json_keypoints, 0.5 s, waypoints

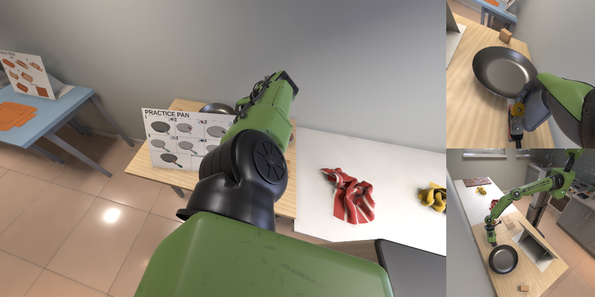R 142 -745 71, -3 11 -99, 91 -41 -7, 24, tips 15 24 124, 24 64 125, 6 63 125, -10 43 56. Base. Head -74 56. Camera 69 -69 699, 15 -54 -83, -96 -27 0
{"arm": {"points": [144.6, -757.7, 190.4, 121.5, -735.4, 72.7, 161.6, -753.7, 69.7], "thumb": [15.1, 24.5, 123.9], "index": [23.7, 64.0, 124.9], "middle": [5.7, 63.4, 124.7], "ring": [-10.1, 42.8, 55.6]}, "base": [0.0, 0.0, 0.000], "head": [-1.300, 0.970]}

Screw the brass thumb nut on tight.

{"arm": {"points": [144.7, -757.6, 190.1, 114.0, -731.9, 73.0, 169.1, -757.0, 68.8], "thumb": [14.9, 15.9, 123.9], "index": [23.8, 75.4, 124.9], "middle": [5.8, 75.7, 124.7], "ring": [-10.1, 40.8, 59.6]}, "base": [0.1, 0.0, 0.000]}
